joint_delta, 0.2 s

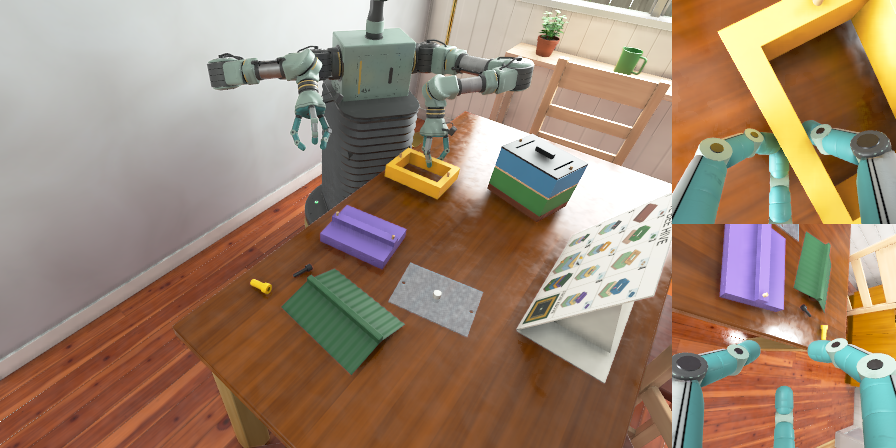R joints 107 70 -85 135 -149 100 -83, 504 -326 202, 76 -7 -65, 28 -87 41, 50, tips 0 -33 146, 28 17 146, -28 17 146. L joints 99 33 -98 131 -140 100 21, 446 102 43, 38 -5 -92, 61 -74 29, 15, tips 0 25 146, 7 -8 142, -7 -9 142. Torso joints 182. Base. Camera 1487 -518 807, -71 19 -68, 24 97 3

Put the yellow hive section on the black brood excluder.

R500500500500500500500501t500499500i501500501m499500501 L559505544488575523463485t500477489i502518496m495515498 B500500500
